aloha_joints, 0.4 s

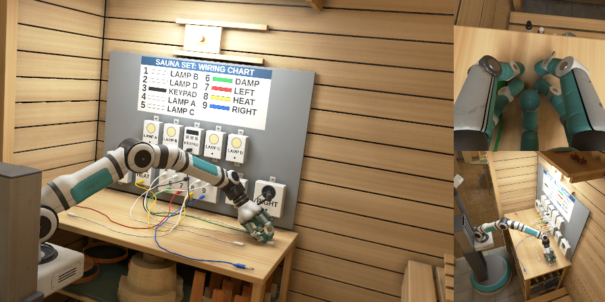R joints 30 53 58 136 -50 41, 682 -518 20, 7 -66 -74, -65 53 -54, 25, tips 0 -24 147, 24 -8 147, 9 13 147, 13 -17 93, -15 -5 147. Torso joints 588. Base. Camera -892 -927 609, 92 35 -17, 37 -92 11
[0.528, 0.925, 1.011, 2.371, -0.878, 0.714, 0.16, 0.000, -0.024, 0.147, 0.024, -0.008, 0.147, 0.009, 0.013, 0.147, 0.013, -0.017, 0.093, -0.015, -0.005, 0.147, 0.588, 0.000, 0.000, 0.000]

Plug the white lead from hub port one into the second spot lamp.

[0.527, 0.937, 1.002, 2.369, -0.884, 0.711, 0.16, 0.000, -0.025, 0.147, 0.024, -0.008, 0.147, 0.006, 0.016, 0.146, 0.013, -0.017, 0.094, -0.015, -0.004, 0.147, 0.588, 0.000, 0.000, 0.000]
